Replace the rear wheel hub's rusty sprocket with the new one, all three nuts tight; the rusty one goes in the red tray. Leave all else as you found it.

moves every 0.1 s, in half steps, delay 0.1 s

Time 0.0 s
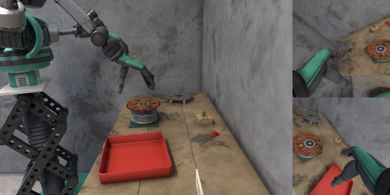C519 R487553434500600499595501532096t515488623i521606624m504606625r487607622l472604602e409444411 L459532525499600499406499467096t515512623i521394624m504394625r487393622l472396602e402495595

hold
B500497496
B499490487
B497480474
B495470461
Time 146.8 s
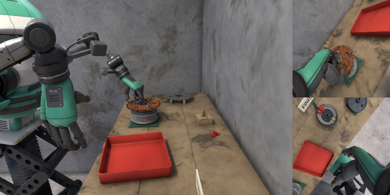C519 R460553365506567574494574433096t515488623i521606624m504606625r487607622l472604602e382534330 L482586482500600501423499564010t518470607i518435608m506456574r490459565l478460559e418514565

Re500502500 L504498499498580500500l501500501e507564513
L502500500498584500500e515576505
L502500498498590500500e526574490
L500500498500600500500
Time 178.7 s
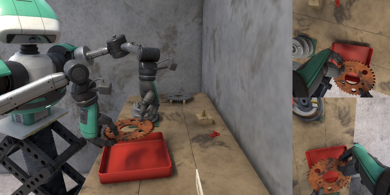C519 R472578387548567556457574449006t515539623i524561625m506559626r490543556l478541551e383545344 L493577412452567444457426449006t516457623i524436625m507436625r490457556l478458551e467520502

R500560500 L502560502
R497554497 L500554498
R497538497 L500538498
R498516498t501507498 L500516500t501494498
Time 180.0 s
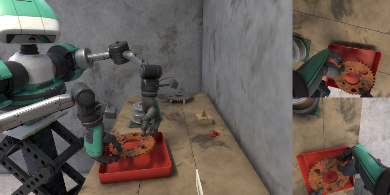C519 R474592389548567557456574449006t515538624i524561625m506559626r490543556l478541551e384550345 L495591413452567444457426449006t516457623i524436625m507436625r490457556l478458551e468527503

R504532507 L504532507
R500526502 L501526504
R498514498 L500512500
hold
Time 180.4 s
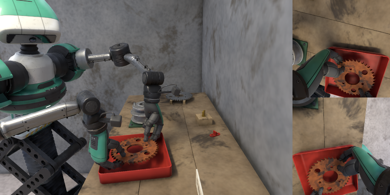C519 R475598390548567557456574449006t515538624i524561625m506559626r490543556l478541551e384552346 L496598415452567444457426449006t516457623i524436625m507436625r490457556l478458551e468529503

hold
hold
R498502500498500500500t500503499i500498499m500496498 L498502502t500497499i500503499m500503499
R498508502495500503500t500501500i500499500m500499500 L498508502503500497500t500499500i500501500m500501500
R501508504490500508500t500499500i500501500m500501500 L498510498510500492500t500501500i500499500m500499500
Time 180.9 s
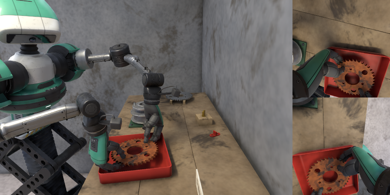C519 R474599390548567556456574449007t515538624i524561625m506560626r490543556l478541551e384552346 L495599415452567444457426449007t516458623i524436625m507436625r490457556l478458551e468529503

R505504505485500514500t500498500i500501500m500501499 L497506495517500486500t500502500i500498500m500499500
R506504507479500517500t500497500i500501500m500501499 L494502493520500481500t500503500i500498500m500499499
R504504509478500519500t500497500i499501500m500501499 L492504493522500481500t500504500i499499500m500499499
R504502509478500519500t500489500i499507499m500507498r500498503l500499502 L493504495520500481500t500516501i499494500m500493499r500501504l501502502
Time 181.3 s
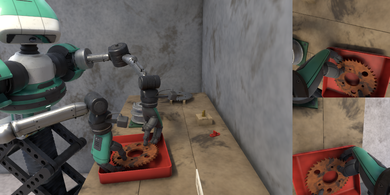C519 R475602391541578548450563441014t515536624i524565626m507564627r490543556l478541551e393552350 L495601414459577452450437441014t515460623i524431626m507432626r490457556l478458551e466527496

R504502507479500517500t501480500i499513499m499513498r500497504l501497503 L493504495520500481500t500525501i499487499m499487499l500501502
R501502504481500515500t501473499i499520498m499519497r500498506l501498505 L496502499519500484500t500528500i499481498m499480498r500502507l500501504
R498504502485502514500t500483500i500522498m499519498 L498502500517500486500t500516500i500480498m499481498r500500504l500501503e486486472
R498506498488500511500t500494500i500521499m500516499l501500503e523490513 L500504502512500489500t500506500i500483498m499485498r500499503l501502504
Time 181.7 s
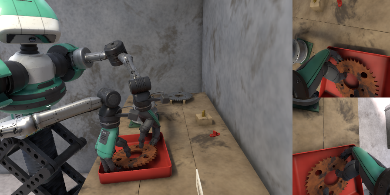C519 R475602392532587537444549433048t515513624i522576624m506578623r490540561l479539556e401551354 L494601413469587463443452434052t515486624i523420625m506417624r490459562l478459554e464524490

R499508496490500510500t500501501i501517500r500500502l500500502 L503508503509500494500i500487499m499490499r500500502l501502503
R497508495493500508500i501515500m500507501r500500502l500500502e509484502 L505506505507500496500t500499500i501489500m500494501l501501504
R497508495497500505500i502514500m500504502r500500502e504486499 L503506505506500499500i501492500l500500502
R496508493t500501500i502513500m500502502r500500502l500500502 L503506503i501493501m501499502r500501501
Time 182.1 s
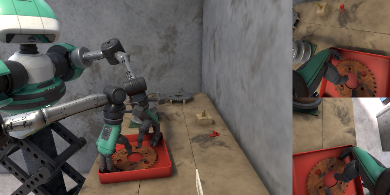C519 R475601391527591531441541430059t515512624i523584624m506588623r490540564l478539558e404547355 L495601414473591469440459431064t515488624i523411624m505408623r490459564l479461558e462523487

R497506495m500500502 L503504503i501495501m501501502l500500501
R497502495i502510500m501499502r500500501 L503500503i501497501m501502502r500501501
R497494497i501509501m501498502 L502492502i501498500m500503501r500500501
R497478497i501507501m501496501l501500500e494480491 L502476502498500502500i501500500m500505500r500500501
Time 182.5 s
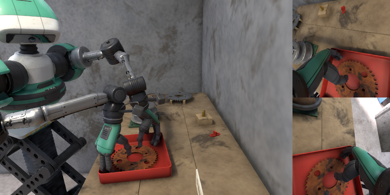C519 R474601391526592530441540430061t515512624i524589625m506587625r490540566l478539560e403547355 L495601415474592470440460431064t515488624i524408625m506409626r490460565l478461560e463522488

R497460497505500497500i501503501m500495500e491468488 L500456502497500503500i500505500m500506500
R496438499508500492500i500492500m500496499e486464485 L501438504493500506500i500508500m500506500
R496428499510500492500i499487500 L501428504490500508500i499508500m500505500
R496432499510500492500i499489500 L501432506488500511500i500506500
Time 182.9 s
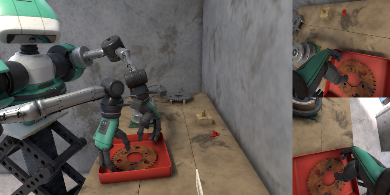C519 R474592390529590534442544432059t515512624i525590626m507582625r490540566l479539560e401540352 L496591415471590467442456432058t515488624i524414625m506416626r490460566l478461560e463518492

R497446497510500492500 L503446503488500511500
R498470498507500494500 L502468502i500502500
R500488498i500499500
R500498500
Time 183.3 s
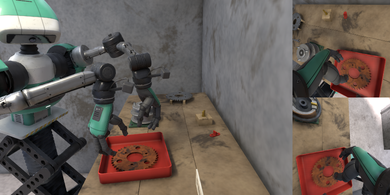C519 R474582390533586538444551434054t515512624i524582626m507582625r490540566l479539560e398538351 L496582415467586461444449435055t515488624i524418625m506418626r490460566l478461560e464516495

hold
hold
hold
L498500500
hold
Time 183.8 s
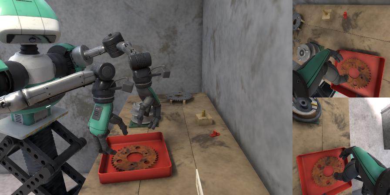C519 R474582390533586539444551434054t515513624i524582626m507582625r490540566l479539560e398538351 L496582415466586461444449435054t515488624i524419625m506418626r490460566l478461560e464516495

L500502498
L500500500
hold
hold
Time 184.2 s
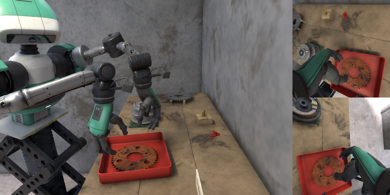C519 R474582390533586539444551434054t515513624i524582626m507582625r490540566l479539560e398538351 L496582415466586461444449435054t515488624i524419625m506418626r490460566l478461560e464516495

hold
R500484500t500505500i500495500m500494500e498484498 L500484500t500495500i500505500m500505500
R501464504m500490500e500468500 L500464502
R507442515502500500500i500495500m500495500e512456508 L507438513i500505500m500505500
R517434529502498500500t500504500i500494500m500495500e524448517 L515428531t500496500i500505500m500505500
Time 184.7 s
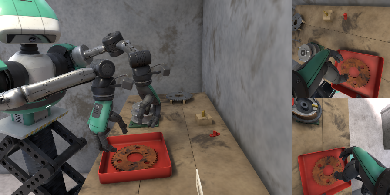C519 R474578390533586539444551434044t515516624i524577626m507575625r490540566l479539560e399533351 L496577415466586461444449435046t515484624i524423625m506422626r490460566l478461560e463513496

R534440550503496497500t500504500e537442531 L532436561497496503500t500496500i500505500m500505500e501468551
R548456569503492497500e548452543 L548456586495492505500
R557474584505490497500i500498500 L557476602493490506500t499500500i500501500m500501500
R563486589505490497500t500506499i500496499m500497499r500500499l500500498 L560492606493490506500t500495500i500502500m500503499r500500499l500499499
